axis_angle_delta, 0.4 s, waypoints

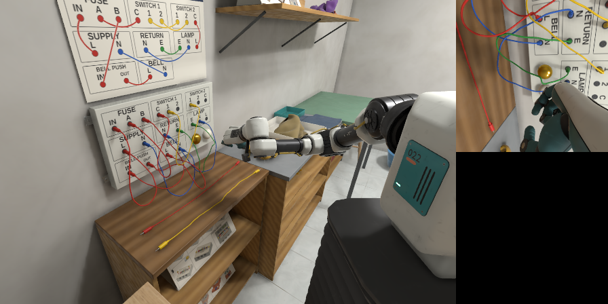R 382 -541 972, -19 -68 -71, 95 -30 4, 9, tips 17 29 107, 18 65 108, 7 43 74, -10 40 66, -22 39 59. Base. Camera 405 329 1404, 1 -88 -47, -100 -1 0

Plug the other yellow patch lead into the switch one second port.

position: -9.2 -5.4 -12.4; rotation: 0.04 0.00 -1.00 20.1; gripper: 1.0; thumb: 0.0 0.1 0.0; index: 0.0 0.0 0.0; middle: 0.0 0.0 0.0; ring: 0.0 0.0 0.0; little: 0.0 0.0 -0.1
base: 0.0 0.0 0.0
